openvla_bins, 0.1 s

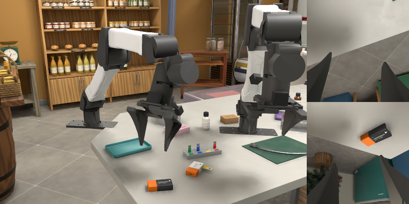R 2 107 746, -24 95 -20, 92 16 -35, 64. L 278 69 717, 1 97 23, 99 3 -13, 75. Camera 397, -2 -96 -27

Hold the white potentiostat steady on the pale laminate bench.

149 130 134 119 131 126 204 128 128 128 128 128 128 255
